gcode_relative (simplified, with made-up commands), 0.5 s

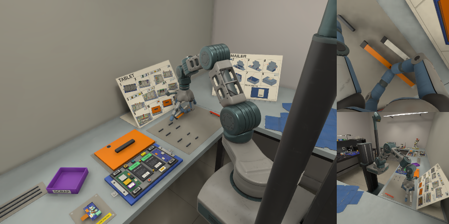R 626 -197 840, 0 0 -100, 21 -98 0, 160, tips 0 -127 135, 8 0 143, 0 119 141, -8 0 143. Base. Camera -138 514 1473, 68 -52 -52, -63 -78 -4

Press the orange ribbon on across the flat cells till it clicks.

G91 G1 X-6.5 Y14.7 Z14.5 A0.0 B0.0 C13.8 S160.4
